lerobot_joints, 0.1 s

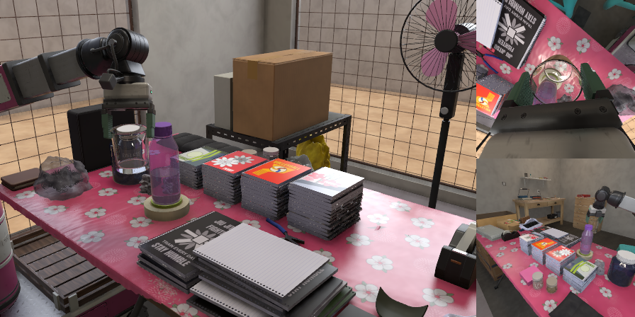R joints 71 107 88 78 -18 -98 -119, 118 -683 235, -24 -24 -94, -70 72 -1, 78. Camera -403 -1467 512, 70 63 -35, 67 -74 0
{"j1.pos": 70.8, "j2.pos": 107.2, "j3.pos": 88.0, "j4.pos": 78.0, "j5.pos": -18.1, "j6.pos": -97.6, "j7.pos": -118.9, "grip.pos": 83}

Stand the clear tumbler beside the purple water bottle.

{"j1.pos": 70.9, "j2.pos": 108.3, "j3.pos": 60.5, "j4.pos": 50.8, "j5.pos": -18.5, "j6.pos": -99.3, "j7.pos": -117.5, "grip.pos": 73}
